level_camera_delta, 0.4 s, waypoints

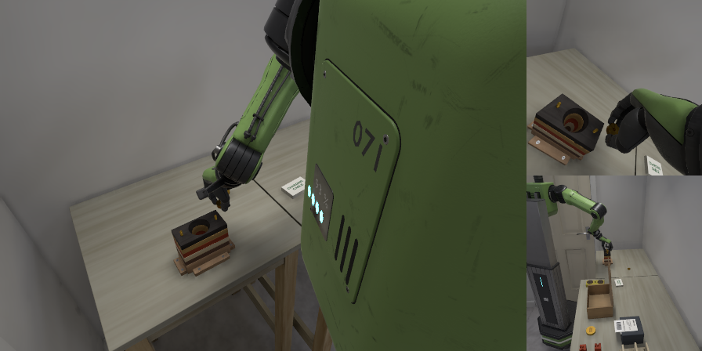R -111 533 568, 5 100 8, -55 -4 83, 18, tips 16 32 123, 24 65 125, 6 65 125, -10 43 55. Base. Camera 686, -1 62 78, 100 2 0

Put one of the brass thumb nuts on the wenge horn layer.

R458495478496467497485t499511497i500498499m500491497r500500500 B500500500
